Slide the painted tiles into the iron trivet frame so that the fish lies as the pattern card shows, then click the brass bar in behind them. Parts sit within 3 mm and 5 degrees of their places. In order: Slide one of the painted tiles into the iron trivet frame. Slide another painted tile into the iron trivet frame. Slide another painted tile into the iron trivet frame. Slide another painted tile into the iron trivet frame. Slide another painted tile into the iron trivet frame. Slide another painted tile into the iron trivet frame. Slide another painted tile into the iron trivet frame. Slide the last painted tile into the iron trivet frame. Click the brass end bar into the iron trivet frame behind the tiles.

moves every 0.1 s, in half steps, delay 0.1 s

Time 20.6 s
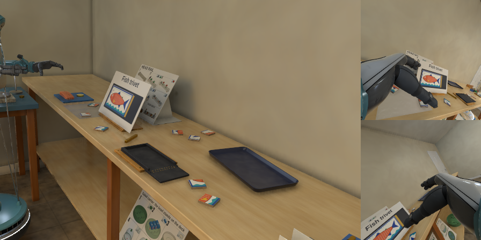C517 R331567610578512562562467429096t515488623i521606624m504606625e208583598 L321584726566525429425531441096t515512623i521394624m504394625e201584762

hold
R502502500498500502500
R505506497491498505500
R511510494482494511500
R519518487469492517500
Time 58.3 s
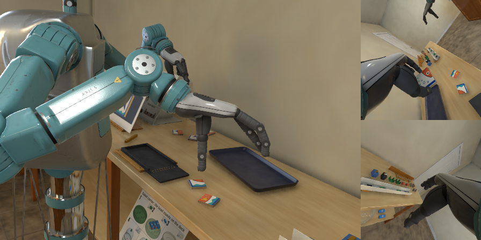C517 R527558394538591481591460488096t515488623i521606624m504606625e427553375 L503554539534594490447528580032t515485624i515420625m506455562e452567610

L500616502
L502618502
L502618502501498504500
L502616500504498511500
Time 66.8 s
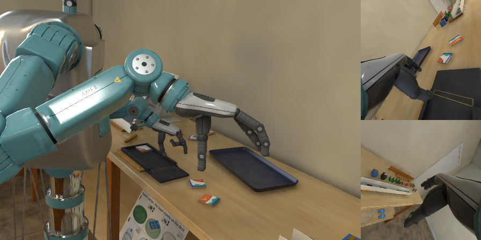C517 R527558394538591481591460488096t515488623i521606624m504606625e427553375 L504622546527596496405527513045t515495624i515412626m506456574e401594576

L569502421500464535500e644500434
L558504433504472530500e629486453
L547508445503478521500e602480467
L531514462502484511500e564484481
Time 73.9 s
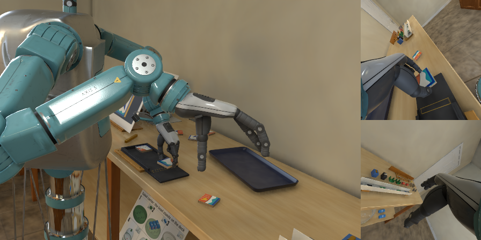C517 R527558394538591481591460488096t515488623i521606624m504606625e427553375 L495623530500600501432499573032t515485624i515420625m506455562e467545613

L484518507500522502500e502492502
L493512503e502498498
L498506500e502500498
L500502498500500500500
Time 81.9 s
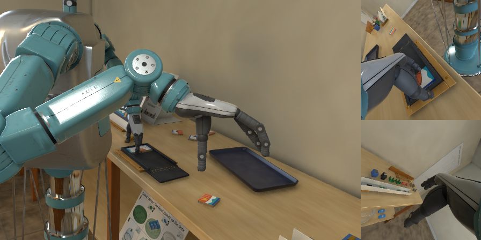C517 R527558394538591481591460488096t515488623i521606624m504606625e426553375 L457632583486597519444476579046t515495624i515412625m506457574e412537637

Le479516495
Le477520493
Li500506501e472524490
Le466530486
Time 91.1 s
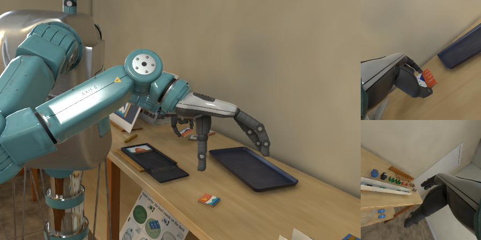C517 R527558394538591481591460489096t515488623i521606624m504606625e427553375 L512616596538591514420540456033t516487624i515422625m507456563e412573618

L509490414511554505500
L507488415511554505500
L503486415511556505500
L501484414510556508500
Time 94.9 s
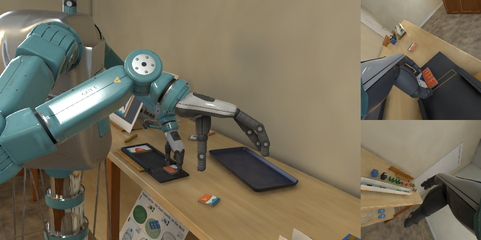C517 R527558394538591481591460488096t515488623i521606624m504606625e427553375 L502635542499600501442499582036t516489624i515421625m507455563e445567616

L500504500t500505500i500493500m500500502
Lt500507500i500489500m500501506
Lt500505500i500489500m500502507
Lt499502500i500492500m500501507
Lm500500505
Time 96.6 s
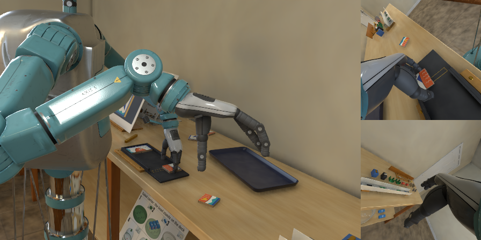C517 R527558393538591481591460488096t515488623i521606624m504606625e427553375 L497632544486597519444476579046t515495624i516412626m506456574e450566613

L477504540i500501500
L469502546
L463502555i499500500
L457502564
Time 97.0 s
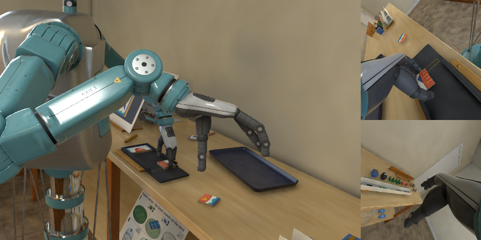C517 R527558393538591481591460488096t515488623i521606624m504606625e427553375 L491632553486597519444476579045t515495624i516413625m506456574e445563619

L454502570
L451502571
L454502570i500499500
L457502564
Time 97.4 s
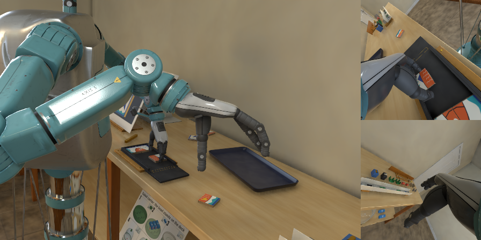C517 R527558394538591481591460488096t515488623i521606624m504606625e427553375 L481632568486597519444476579045t515495624i515413625m506456574e434555628

L466502552
L475502537i500500501
L485502523
L490502516
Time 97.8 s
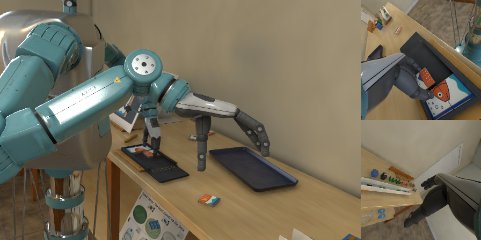C517 R527558394538591481591460488096t515488623i521606624m504606625e427553375 L475632577486597519444476579047t515495624i515411626m506456574e426547633

L493504513
L495504511
Li500502500
L497504505i501503500
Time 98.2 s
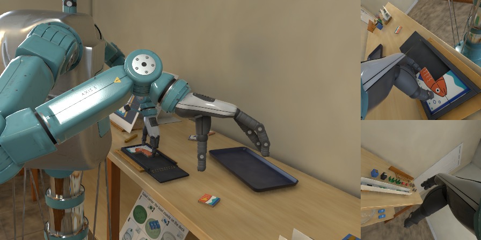C517 R527558393538591481591460488096t515488623i521606624m504606625e427553375 L474632579486597519444476579047t515495624i515410626m506456574e424545634

Li501503499
hold
Li500504500
L499502504
Li500505501
hold
Li500505500e512488503
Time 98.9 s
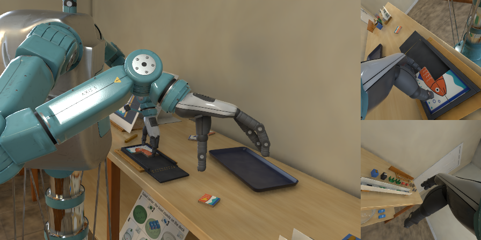C517 R527558393538591481591460488096t515488623i521606624m504606625e427553375 L474632579486597519444476579047t515495624i515410625m506456574e424545634

Li500506500e520480502
Le520480502
Le520480502
L497502503e518482502
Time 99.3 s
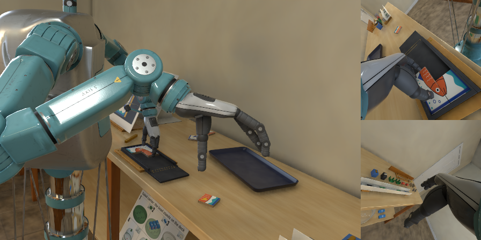C517 R527558393538591481591460488096t515488623i521606624m504606625e427553375 L474632579486597519444476579046t515495624i515411625m506456574e428542635

Le520482500
Li501506501e520480500
Le521482499
Le523480499
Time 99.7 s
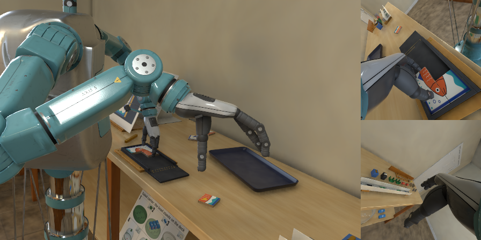C517 R527558393538591481591460488096t515488623i521606624m504606625e427553375 L474632579486597519444476579046t515495624i515411625m506456574e432538635

Le527476498
Le528478496
Li500506500e526478495
L497498503e526476495
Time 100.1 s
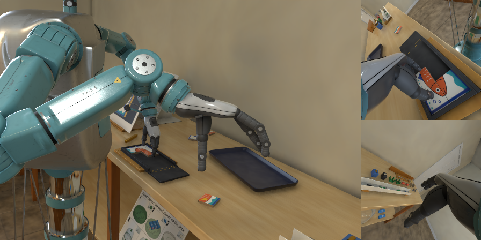C517 R527558393538591481591460488096t515488623i521606624m504606625e427553375 L474632579486597519444476579046t515495624i515411626m506456574e437534635

L500474500502496500500i500507500e508472502
L506450493499492494500e484476507
L526452473496480481500
L547468453491470467500i500498500
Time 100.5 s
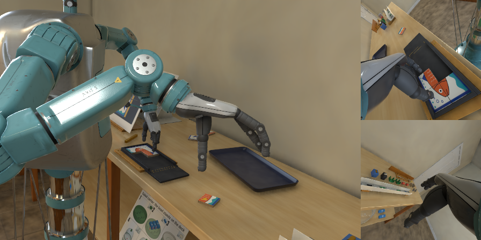C517 R527558394538591481591460489096t515488623i521606624m504606625e427553375 L476626578489598518439479577043t515495624i515417626m506456574e438528635

L557482445485464458500i500495500
L557490445479462454500i500495500
L555496445475460455500i500497500
L557498445473458457500
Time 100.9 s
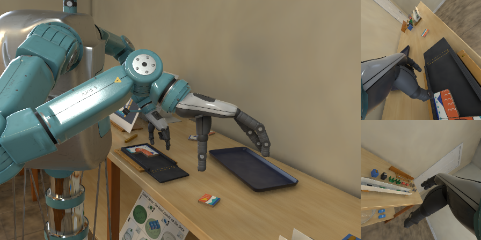C517 R527558394538591481591460488096t515488623i521606624m504606625e427553375 L487623568511599510421503561045t515495624i515413626m506456574e435537634

L560498442471454465500
L565500439469450473500e540582448
L568502435469448483500e552580434
L569502431469446493500e556578422
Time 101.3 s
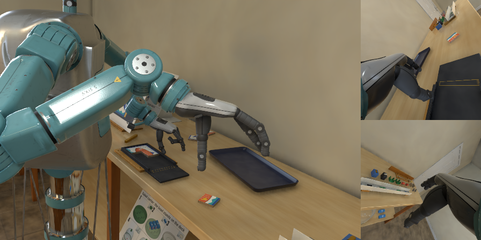C517 R527558394538591481591460488096t515488623i521606624m504606625e427553375 L502622554536593497409536523046t515495624i515412626m506456574e440553627

L567502429469444499500e555576412
L566500427469444501500e551570401
L560500423470444506500e547564392
L555502418469446510500e543556381
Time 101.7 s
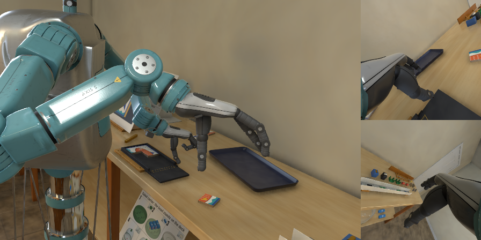C517 R527558394538591481591460488096t515488623i521606624m504606625e427553375 L517622539539591490410536477046t515495624i515412626m506456574e452569609

L551502411471446512500e541546370
L540500404472446516500e535534362
L519500398471448518500e524524358
L503502394472452514500e509516361
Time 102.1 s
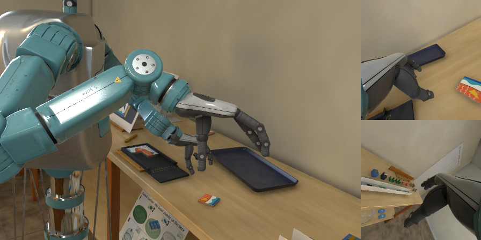C517 R527558394538591481591460488096t515488623i521606624m504606625e427553375 L526622519535593485424518437046t515495624i515412626m506456574e461579582

L493510404475460509500e502504380
L489516422481468504500e508492410
L492522451487478501500e512486445
L497526475492486500500e510488472
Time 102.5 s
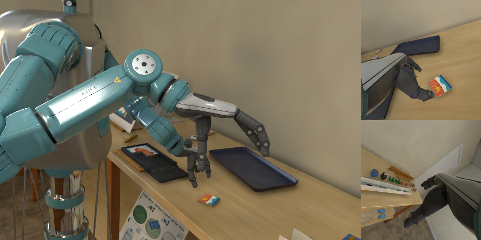C517 R527558393538591481591460488096t515488623i521606624m504606625e427553375 L525624502534592479443503418046t515495624i515412626m506456574e463580557

L500520492494492501500e508490490
L499508496e508492500
Le510492502
hold
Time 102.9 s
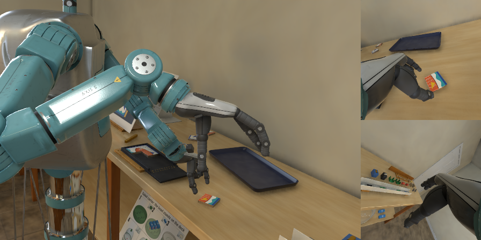C517 R527558394538591481591460489096t515488623i521606624m504606625e427553375 L525628498535591478449499414046t515495624i515412626m506456574e465578553

hold
L514512493e513486489
L526524483e519478471
L531534480e509480459
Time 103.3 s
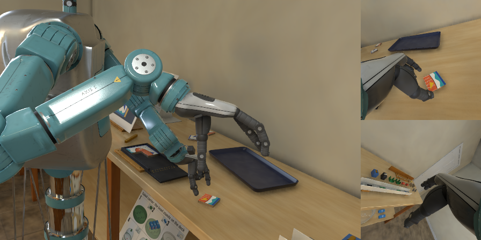C517 R527558394538591481591460488096t515488623i521606624m504606625e427553375 L527630497535591478449499414046t515495624i515412626m506456574e466576552

L526538483e499490457
L516536491500500500500
L505528497
L500516500
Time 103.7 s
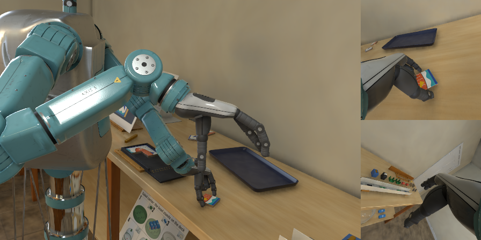C517 R527558394538591481591460488096t515488623i521606624m504606625e427553375 L531637495536591478449500414046t515495624i515412625m506456574e467573544

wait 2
Lt500498500i500503500
Lt500492500i500508500
Lt500488500i500512500
L500512500i500513500
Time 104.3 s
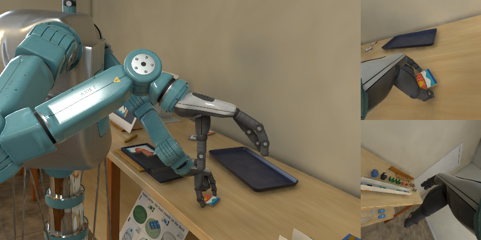C517 R526558394538591481591460488096t515488623i521606624m504606625e427553375 L531637495536591478449500414046t515495624i516412625m506456574e467573543

Lt499489500i500513500
Lt499499500i500503500
Lt499494499i500507499m500500498
Lt499489499i500512499m500500497
L498510502t499488499i500513499m500500497
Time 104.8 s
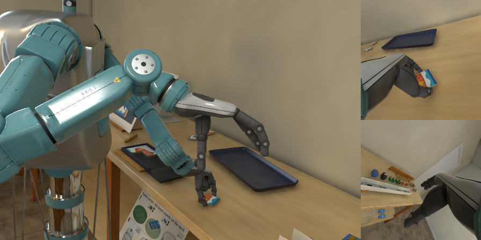C517 R526558394538591481591460488096t515488623i521606624m504606625e427553375 L532637494536591478449500414034t517486624i516418625m506456573e467573543

L498502502t499488499i500515499m500500497
L498492500t499488498m500500497
L498476500t499487498i500515498m500500497
L500460500
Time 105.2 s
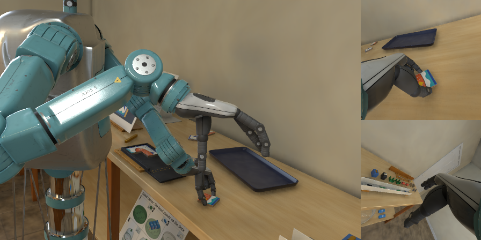C517 R527558394538591481591460488096t515488623i521606624m504606625e427553375 L531636494535591478449499414032t516485624i515420625m507456569e467573544

L500456500t501486498m500500497
L500458500
L502474500
L500490500m500500497
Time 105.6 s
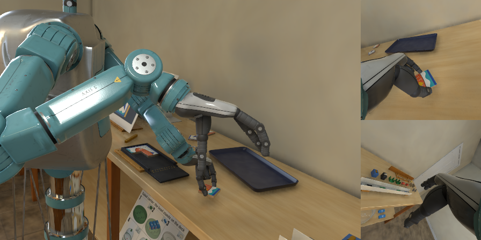C517 R527558394538591481591460489096t515488623i521606624m504606625e427553375 L531627494535591478449499414032t515485624i514421625m507456566e469572547

hold
L500500500
L500496500500502500500m500499499
L502472500504510501500e520484519
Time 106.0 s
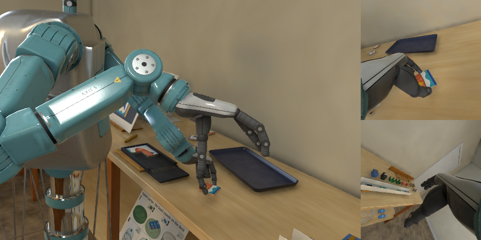C517 R527558394538591481591460488096t515488623i521606624m504606625e427553375 L531627494535591478449499414032t515485624i514421625m507456563e469572547

L502442500508522502500e540464533
L507418504513538505500e546454549
L511408507515548507500e545450557
L514420521514554509500e537452572
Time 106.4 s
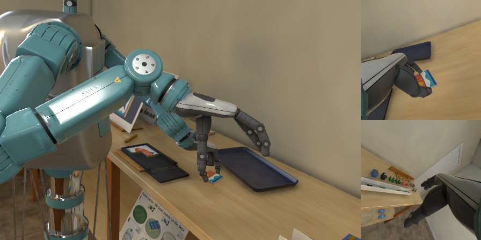C517 R527558394538591481591460489096t515488623i521606624m504606625e427553375 L532616495530593478436503423032t515485624i514421625m507455563e476566554

L512442538512556509500e527458588
L489470551508558508500e506480604
L459490556506558508500
L443496555505560507500
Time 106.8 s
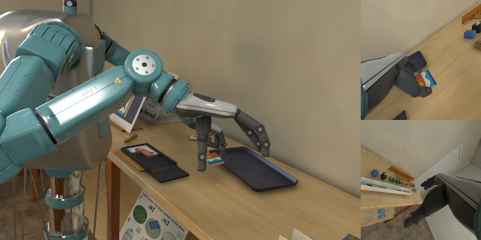C517 R527558393538591481591460488096t515488623i521606624m504606625e427553375 L532604502515596477410504456032t515485624i514421625m507455563e481558572

L440498550504560509500
L438500548502558509500
L438502548498558508500
L436504549496558509500e459466593
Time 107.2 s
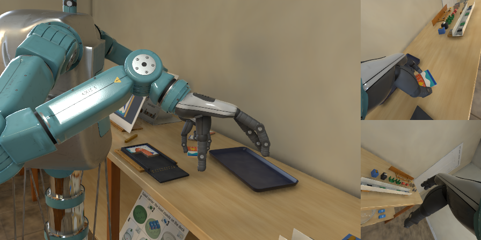C517 R527558394538591481591460489096t515488623i521606624m504606625e426553375 L517603514498597477400499503032t515485624i514421625m507455563e475555594

L436508549494558509500e456460587
L436516547492560508500
L436528547490560510500
L441544544486556509500
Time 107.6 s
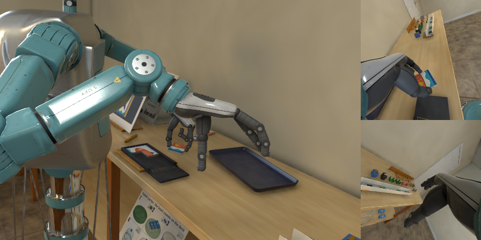C517 R527558394538591481591460489096t515488623i521606624m504606625e426553375 L502606524482596477411494546032t515485624i514421625m507455563e466548613

L450560538484552509500
L469570528486544507500
L488572516488536506500
L497560505491526504500
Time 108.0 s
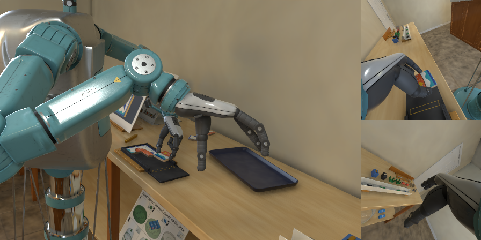C517 R527558394538591481591460488096t515488623i521606624m504606625e426553375 L493618531469592477433496574032t515485624i514421625m507455563e460544619

L500544502493518503500
L500524500496510501500
L500510500
hold
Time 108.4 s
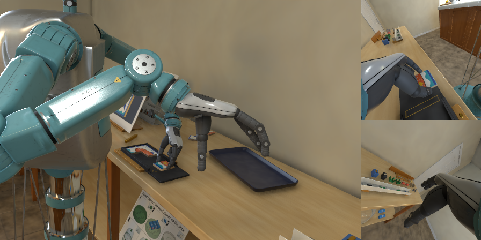C517 R527558394538591481591460488096t515488623i521606624m504606625e427553375 L492626531464590476442499582032t515485624i514421625m507455563e461550616

hold
hold
L499520504
L498538508
L498542508
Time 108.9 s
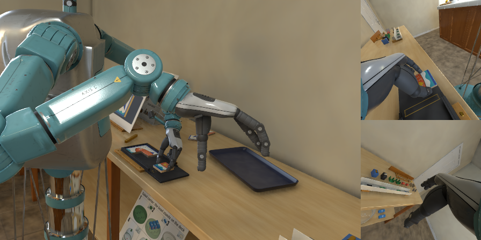C517 R527558394538591481591460488096t515488623i521606624m504606625e427553375 L492629532464590476442499582032t515485624i514421625m507455563e461551615

L498534508
L493522511
L491510514
L491504512502500498500
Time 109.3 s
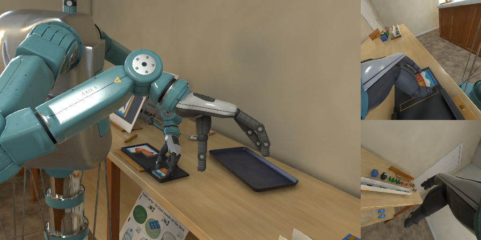C517 R527558394538591481591460488096t515488623i521606624m504606625e427553375 L492635533464590476442499582032t516485624i515420625m507455563e459555614

L494504507
Lt499487498i502514498
hold
Lt499490499i501511499
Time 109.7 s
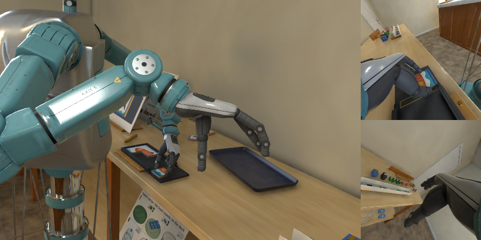C517 R527558393538591481591460488096t515488623i521606624m504606625e426553375 L491635534465591476442499582032t516485624i515420625m507455563e458555615

Lt500497500i500504500
Lt500501500i499500500
Lt500501500i499499500
Lt500501500i499498500
Lt500502500i500497500
Lt500506500i500493500m500500502
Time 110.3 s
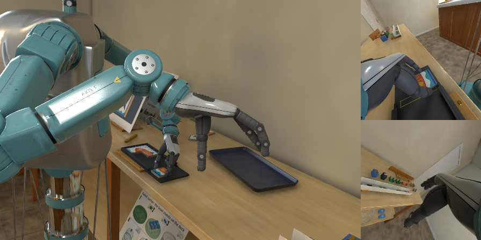C517 R527558394538591481591460488096t515488623i521606624m504606625e427553375 L491635535465591477442499582035t516487624i515419625m507455563e458555615

Lt499509500i500490500m500501506
Lt499509500i500490500
Li500492500m500500506
Lt499504500m500500506
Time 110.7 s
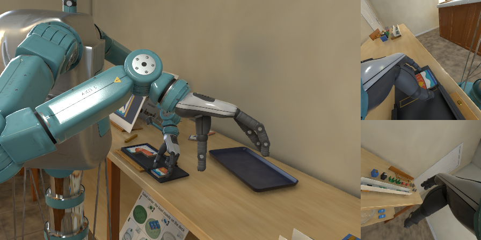C517 R527558394538591481591460488096t515488623i521606624m504606625e426553375 L491635535465591477442499582047t516495625i515410625m507456568e458555615

L502502502502502502500t499498500i500502500
L502500502503502503500t500491500i500510500m500500501e513492495
L508498502510502508500t500486500i500515501m500500497
L511496505519504515500t500486499i500515500
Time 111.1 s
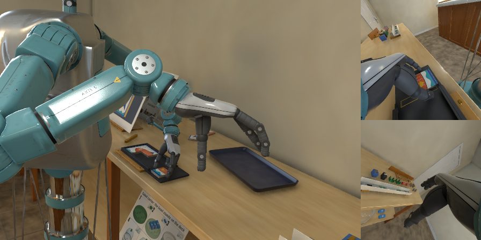C517 R527558394538591481591460488096t515488623i521606624m504606625e427553375 L491635535463591478443497582044t515492625i516412625m507456573e459554615

L510494508523506515500t500505500i499498500m500500502
L509496514521504515500t500509500i499492499
L500496516516502512500i499489499
L492500517509502506500i499491499
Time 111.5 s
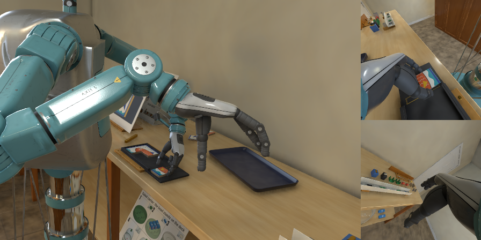C517 R527558393538591481591460488096t515488623i521606624m504606625e427553375 L493633537454589491447481583039t515491625i516417626m507456573e466550611

L488502516
L483504519i499498500
L478504524i499501501
L475504529i499503501
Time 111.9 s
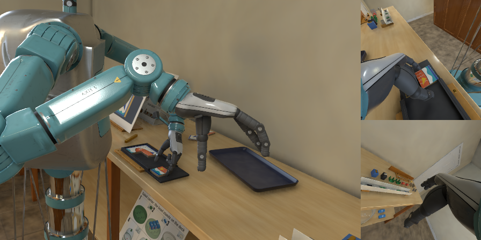C517 R527558393538591481591460488096t515488623i521606624m504606625e427553375 L490632541453588494448477582048t515494624i516406625m507456574e465548613

L470504534i499505501
L466504544i499506500
L459504554i499505500
L453504563i499505500e456482539
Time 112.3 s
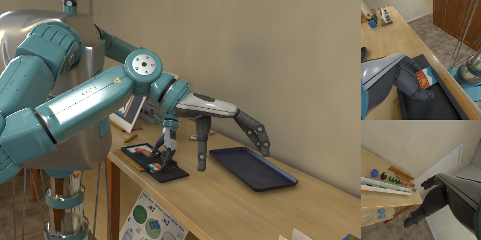C517 R527558393538591481591460488096t515488623i521606624m504606625e427553375 L484632548453588494448477582047t515495624i515410625m507456574e460547619

L450504569
L449502571
L450502569
L453502563
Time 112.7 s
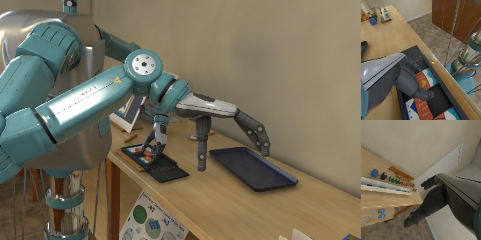C517 R527558394538591481591460488096t515488623i521606624m504606625e427553375 L474633562453588494448477582045t515495624i514413625m507456574e449543627

L462502549
L474502533
L483502521i500500501
L489502514i500499500
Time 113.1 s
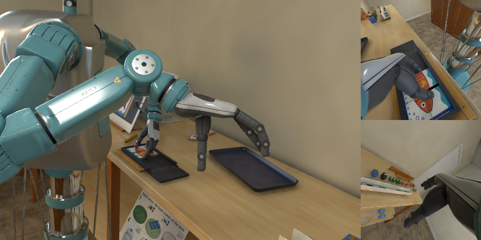C517 R527558394538591481591460488096t515488623i521606624m504606625e427553375 L467632571452588494448477582045t515495624i514413625m507456574e439540632

L490502510
L490504508
hold
L495502503i501502500
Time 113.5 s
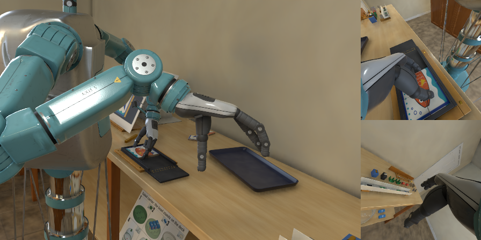C517 R527558394538591481591460488096t515488623i521606624m504606625e427553375 L466632573452588494448477582046t515495624i515410625m507456574e437540633

Li501503501
hold
Li501505501
L496504501
Li500505500
Li500506500e494510499
Le484518500
